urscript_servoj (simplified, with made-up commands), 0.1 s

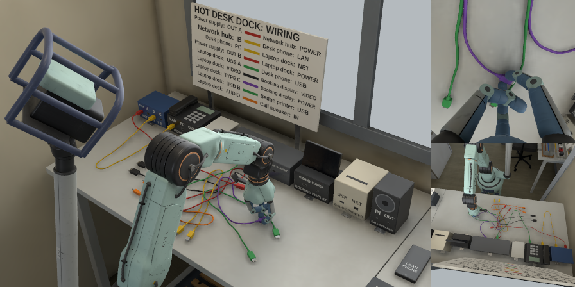R joints -1 8 102 -1 54 32, 471 2 16, 2 -1 -100, 86 -51 3, 21, tips 0 28 102, 13 6 148, -12 6 148. Torso joints 41. Base. Camera -501 -759 1179, 59 56 -58, 65 -76 -7
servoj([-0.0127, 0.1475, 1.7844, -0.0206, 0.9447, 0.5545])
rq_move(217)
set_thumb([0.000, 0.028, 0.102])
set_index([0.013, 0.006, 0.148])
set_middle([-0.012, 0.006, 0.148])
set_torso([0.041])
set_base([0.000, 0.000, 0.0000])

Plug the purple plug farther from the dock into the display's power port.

servoj([-0.0128, 0.1485, 1.7854, -0.0195, 0.9431, 0.5541])
rq_move(245)
set_index([-0.003, 0.003, 0.141])
set_middle([0.002, 0.003, 0.141])
